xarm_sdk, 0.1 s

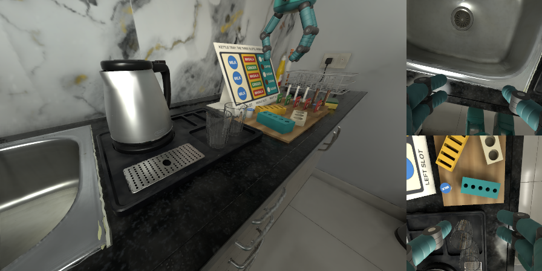R 384 -479 220, 0 0 -100, -100 0 0, 57, tips 0 -38 145, 12 37 147, -12 36 147. L 410 208 219, 1 -1 -100, 19 -98 1, 70, tips 0 44 146, 12 -42 147, -12 -42 147. Base. Head -38 30. Camera 179 -55 214, 68 -53 -50, -62 -79 0
right.set_servo_cartesian([383.9, -479.4, 220.2, 179.8, -0.1, -89.8])
right.set_gripper_position(386)
right.move_thumb(0.0, -38.0, 145.4)
right.move_index(11.5, 36.5, 146.6)
right.move_middle(-11.5, 36.2, 146.5)
left.set_servo_cartesian([410.0, 207.8, 218.8, 179.5, -0.7, 10.8])
left.set_gripper_position(470)
left.move_thumb(0.0, 44.3, 145.7)
left.move_index(11.5, -42.5, 147.0)
left.move_middle(-11.5, -42.5, 146.8)
base.move(0.0, 0.0, 0.0)
head.move(-38.0, 30.0)

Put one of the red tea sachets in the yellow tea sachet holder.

right.set_servo_cartesian([384.0, -479.7, 220.0, 179.8, -0.1, -89.8])
right.set_gripper_position(387)
right.move_index(11.5, 36.6, 146.6)
right.move_middle(-11.5, 36.2, 146.6)
left.set_servo_cartesian([410.1, 207.5, 218.9, 179.5, -0.7, 10.8])
left.set_gripper_position(473)
left.move_thumb(0.0, 44.6, 145.8)
left.move_index(11.5, -42.8, 147.0)
left.move_middle(-11.5, -42.8, 146.8)
base.move(-1.7, -34.2, -0.2)
head.move(-37.9, 30.0)
